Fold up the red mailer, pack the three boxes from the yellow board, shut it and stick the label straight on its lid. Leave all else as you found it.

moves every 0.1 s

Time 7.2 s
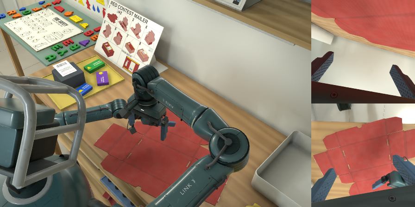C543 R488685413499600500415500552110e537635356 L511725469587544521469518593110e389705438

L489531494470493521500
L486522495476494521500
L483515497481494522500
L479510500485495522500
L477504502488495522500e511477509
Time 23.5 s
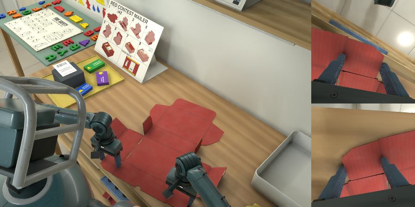C543 R517745388495600503414494551068e552691319 L453745427505600496414506551068e376692445

R491479505503500505500 L508479495497500495500
R488474507505499509500 L511475492495500491500
R484474510507499512500 L515475490494500488500
R481477512508500513500 L519477488492501487500
R477481514509500514500 L523481486491501485500
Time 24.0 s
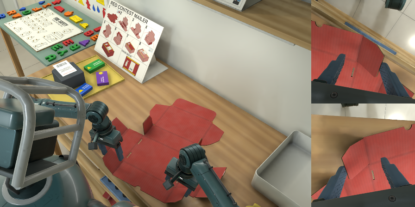C543 R512732391482598511416479550068e553688317 L457731424518598489416521549068e375689446

R474486516509499515500 L525487485491500485500
R472494517509499516500 L527495484491500485500e500510496
R472504516508499514500 L527504484491500487500e502512495
R477518514505500510500 L523518486494500491500
R483531510502500505500 L518530490497500496500
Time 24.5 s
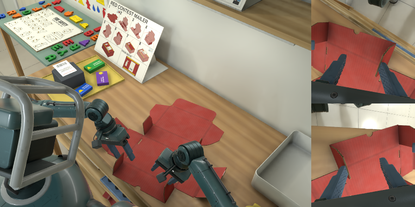C543 R499727398462590523423456545066e552691319 L470726417539589478423545546066e377692445

R487534509 L514535492
R488523507 L511523492
R493517503 L506518496
R498512501 L502513499
R501507500 L500507501
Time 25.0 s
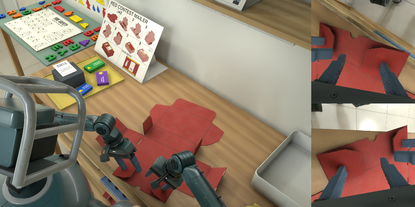C543 R494740401460589524424454545066e549698321 L475739414540589476424547545066e379700442

R502501499 L498501501
R507488496499500498500 L494488504501500502500
R513475493497500495500 L487475508503500505500
R520470489493500489500 L480470512507500511500
R524474485490498484514 L476474514510503516540
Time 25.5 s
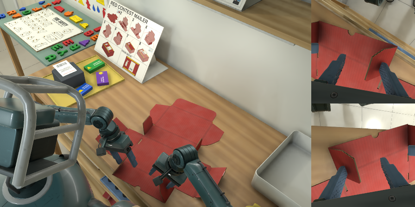C543 R500731398468593519420463547066e551693322 L469731417532593482420537547066e379694444

R518483488495484485500 L485484509510515512540
R509493493500469489500e503488510 L496493502509528506539
R506497495502463491500 L501497499508534502500
R506497495503462492500 L502497499508536501500e514488503
R505496495503462493500 L502496499508536501500
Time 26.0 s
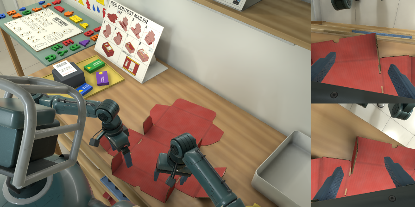C543 R506726394484598507401484498080e553686326 L466726419515598489451517585107e387685447

R506496496503462492500 L502496499508535502500
R506497496503463492500 L502497500508535502500
R506498496502464492500 L505498498507535501500
R505501495500468493500 L519504489504533502500
R505504495499472494500 L534510480501531505500
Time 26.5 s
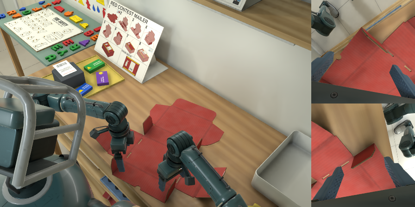C543 R509725391494600503424498435080e553684327 L470725417506600495515504599110e398681447

R505506495498474495500 L540512476500530506500
R504507495498477495500 L538514477499528505500
R503510497499486497500 L523525486499517502500
R502514499 L507535495500506500500e506513493
R500515500 L500533500e498512497
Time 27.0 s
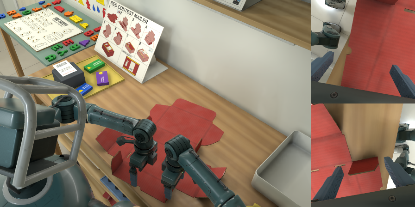C543 R511730389500600500449500414080e553684327 L485737408496600494551507586110e417684439

R500515501500500500500 L500526500
R501515501 L500519500
R501514500 L499515499
R500508500 L499510499
hold
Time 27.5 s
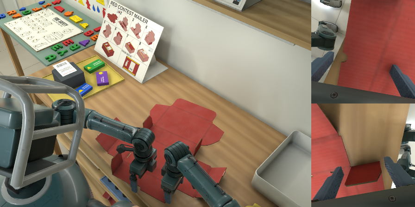C543 R511737389500600500449500414080e552687327 L485745408498600496551504586109e417688438

R501501501
hold
hold
hold
R500500506 L499510499
R499499511 L498511498
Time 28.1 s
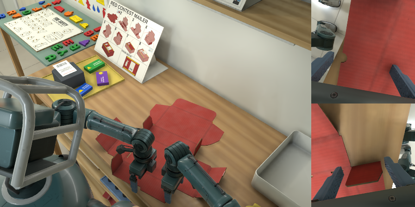C543 R511737390500600500449500414080e552687327 L485745408498600497551503586109e417688438

R499499513500501500500 L498513497
R500499513 L498514497
R504496513
R506492513
R509489515
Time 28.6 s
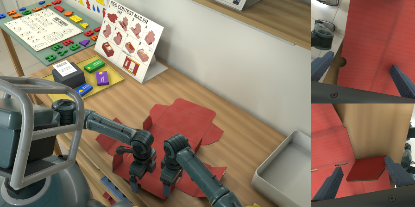C543 R511735395500600499449499414082e551687333 L486746408500600499550501586110e417688438

R511487517
R512488519 L496513496
R513490521
R514493521
R514497521
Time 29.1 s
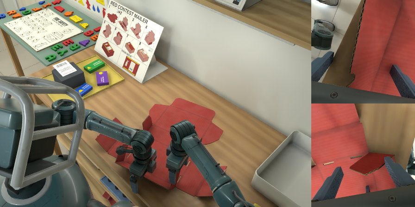C543 R516728404500600499449499414081e550684338 L486746408500600499550501586110e417688438

R514501521
R514504521e497496511
R513508520
R512512518
R509514512
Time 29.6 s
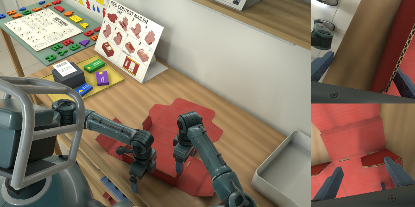C543 R522729414499600499449499414080e548682345 L486746408500600499550501586110e417688438

R504514505
R502513500
hold
hold
L497500499494500504500
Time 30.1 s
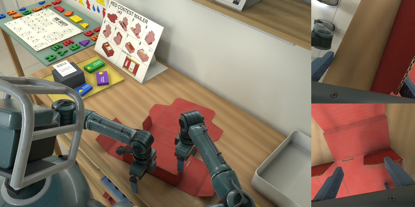C543 R523730416499600499449499414080e547683345 L486746408500600499550501586110e417688438

L500490503
L509489516
R501512499 L517495529
L520500534
L519502533
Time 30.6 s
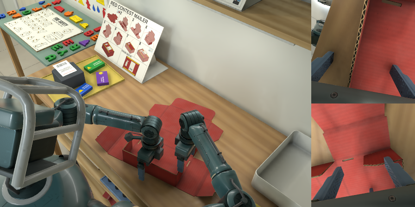C543 R523730416499600499449498414080e547683345 L492743420497600494550507586110e419686438

L513507521
L506512509
L502515503
R501510499 L501516503
R501501500 L501517503
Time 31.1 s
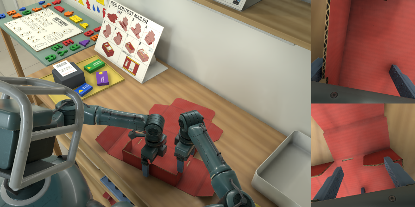C543 R523729415499600499449499414080e547683345 L495745424498600496550504586107e422686436

R503492503501500499507
R512492517
R520496531 L499515501496500503500
R523500537500499500500
R523501538
